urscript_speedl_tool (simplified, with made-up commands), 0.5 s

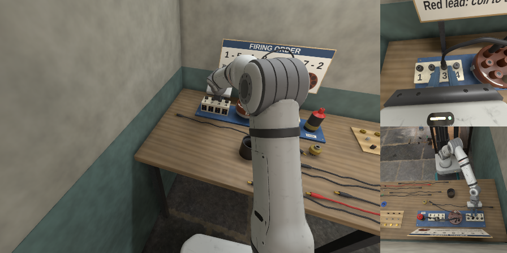R 156 484 748, 21 75 63, 95 0 -32, 19. Base. Camera 599, 0 68 73, 100 0 0

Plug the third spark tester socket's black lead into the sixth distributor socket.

speedl(in_tool([-0.055, 0.101, -0.096, -0.01, -0.49, -0.40]), a=5)
rq_move(197)
set_base([0.000, 0.000, 0.000])
